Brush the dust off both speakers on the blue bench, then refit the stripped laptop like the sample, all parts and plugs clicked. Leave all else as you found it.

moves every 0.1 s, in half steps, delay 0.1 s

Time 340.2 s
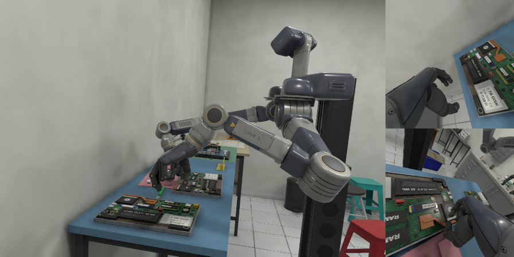C506 R491593538507600501561496421004t518533606i518560608m507544569r490540562l478540556e534530592 L488567432500600500600500502052t515487624i524420625m507420625r490460566l478461560e581545402

Rr500500502l500500502
Rm500500502r500500502
Rr500500502
R499500512501512502500t499492501i498509500r500500502l501500501
R489500528501532502500t499487501i498513500
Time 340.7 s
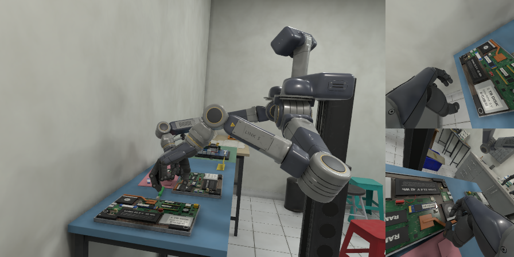C506 R491593538507600500561496421004t518533606i518561608m506544574r490540564l478540558e534530592 L488567432500600500600500502052t515487624i524420625m507420625r490460566l478461560e581545402

R483502542502552504500t499488501l501499501e526506565
R479504551502564504500e536504576
R476504555502568504500t500498499e541506573
R476502555502568504500e542508566
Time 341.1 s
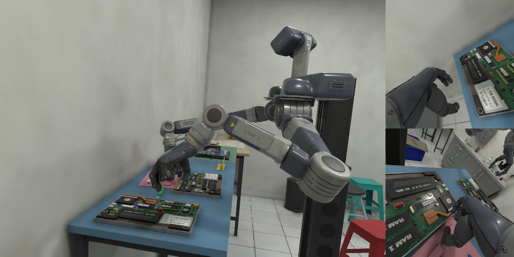C506 R486594548505600500523499403023t517520608i516573608m506544574r490540566l479539560e542532610 L488567432500600500600500502052t515487624i524420625m507420625r490460566l478461560e581544402

R477502552502568504500e544506561
R475502553502568504500e546500555
R476502555499570503500e543496550
R476504555499570503500e540492543
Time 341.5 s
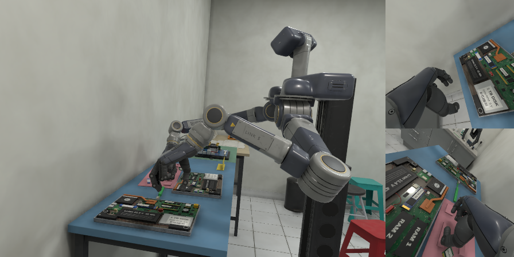C506 R480595558502600500478500402023t517521606i516574608m506544574r490540566l479539560e549532620 L488567432500600500600500502052t515487624i524420625m507420625r490460566l478461560e581545402

R477504552499566503500e531488534
R478506549499564503500e522482527
R484508539499550503500
R491508522501530502500
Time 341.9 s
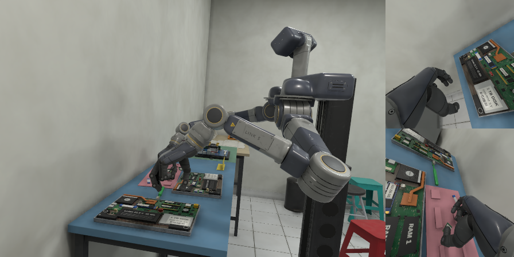C506 R475596569500600498433499426023t517520606i516574608m506544574r490540566l479539560e556529628 L488567432500600500600500502052t515487624i524420625m507420625r490460566l478461560e581545402

R496506509500514500500
R499502503
hold
hold
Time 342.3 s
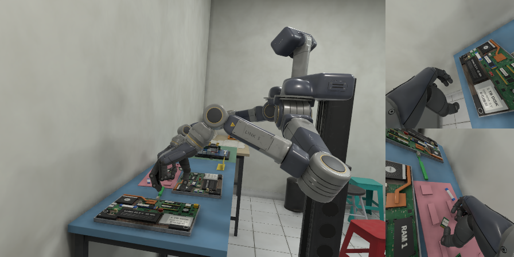C506 R473597572500600498423498436023t517520606i516574608m506544574r490540566l479539560e557528629 L488567432500600500600500502052t515487624i524420625m507420625r490460566l478461560e581545402

hold
R503522501500502504500
R503542501501504506500
R503536501500502504500
R503520501
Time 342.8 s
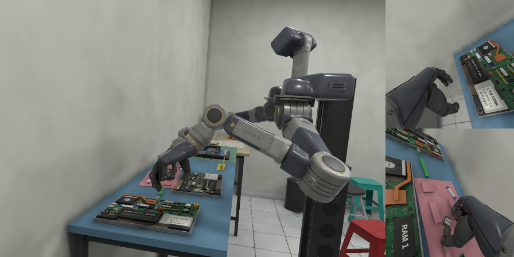C506 R473602572497600498422497437023t517520606i516574608m506544574r490540566l479539560e558531629 L488567432500600500600500502052t515487624i524420625m507420625r490460566l478461560e581545402

R503508501501500502500
Rt499500500
hold
hold
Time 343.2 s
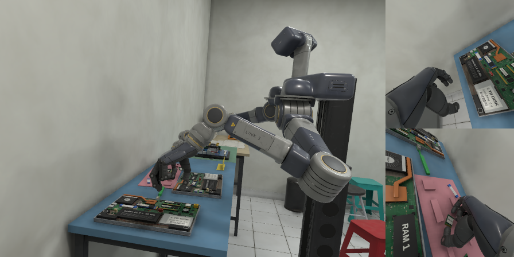C506 R473604572496600499422496438023t517520606i516574608m506544574r490540566l479539560e558532628 L488567432500600500600500502052t515487624i524420625m507420625r490460566l478461560e581545402

Rt500505500i500496500
Rt501505500i501495500
Ri501495500
Rt500504500i500495500
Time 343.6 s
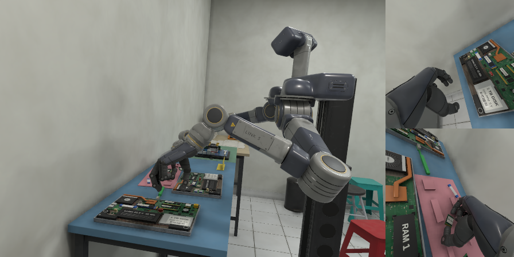C506 R473604572496600499422497438019t517522607i517569608m506544574r490540566l479539560e558532628 L488567432500600500600500502052t515487624i524420625m507420625r490460566l478461560e580545402

Ri500495500
Rt500504499i500495500
Rt500504499i501495500
Rt500505500i500495500
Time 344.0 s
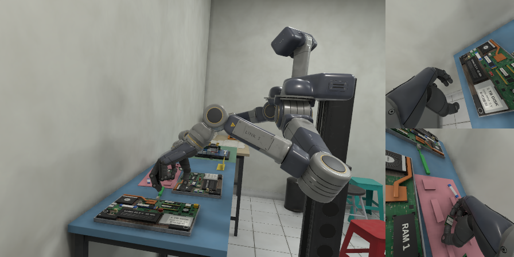C506 R473604572496600499422496438015t517524607i518564608m506544574r490540566l479539560e558532628 L488567432500600500600500502052t515487624i524420625m507420625r490460566l478461560e580545402

Rt500502499i501498499
Rt500504498i501496498m500500497r500500497l500500498
R504502503
R504490503m500500497r500500497l501500497e499488503
R503474501t500504498i501495498m500500497r500500497
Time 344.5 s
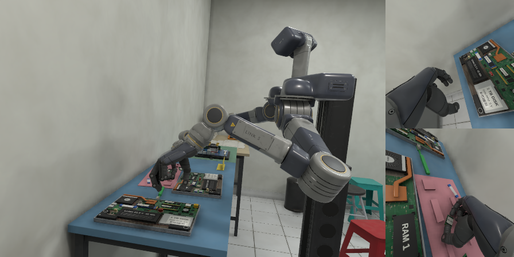C506 R473604573496600499422496438011t518527606i518562607m506544572r490540563l479539558e558531629 L488567432500600500600500502052t515487624i524420625m507420625r490460566l478461560e580545402

R502460499t500503499i500497499m500500497r500500497l501500497
R503458501i500497500m500500497r500500497
R503472501t500504501i500497502m500500505r500501505l499500504
R503488501i500497502
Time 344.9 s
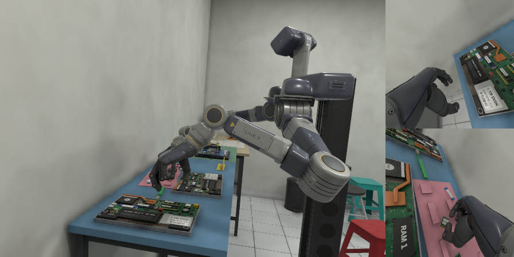C506 R473597573496600499422496437006t517530605i519559606m506544568r490539560l479539555e558528630 L488567432500600500600500502052t515487624i524420625m507420625r490460566l478461560e581545402

Rt500504501i500496501l500500504
Rt500504500i500495500
Rt500504500i501495499
Rt500493500i499512499
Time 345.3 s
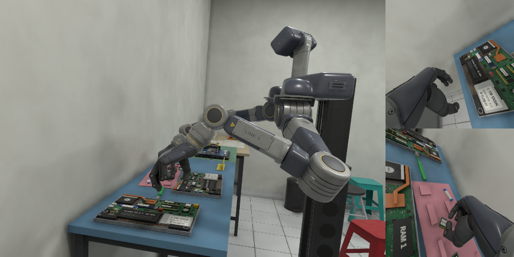C506 R473596573496600499422496438000t517534606i519555608m506544574r490540566l479539560e559527630 L488567432500600500600500502052t515487624i524420625m507420625r490460566l478461560e581545402

Rt499485500i497520500
hold
hold
hold
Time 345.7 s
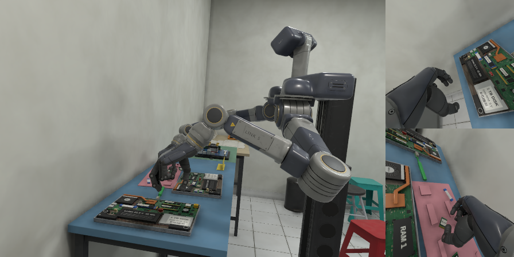C506 R473596573496600499422496438019t517523606i517571608m506544574r490541566l479539560e559527630 L488567432500600500600500502052t515487624i524420625m507420625r490460566l478461560e581545402

hold
R503498501
R503496501
hold
R500500500
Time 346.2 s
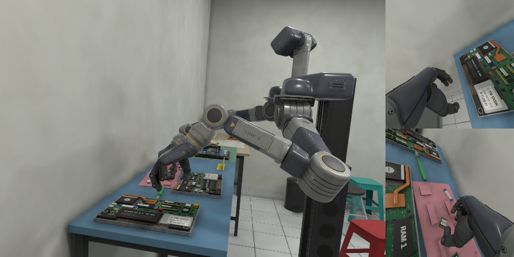C506 R473596573496600499422496438023t517521606i516573608m506544574r490541566l479539560e559527630 L488567432500600500600500502052t515487624i524420625m507420625r490460566l478461560e581545402

hold
hold
hold
R501506502501474497500t500498500i500502499
R499512503503448496500
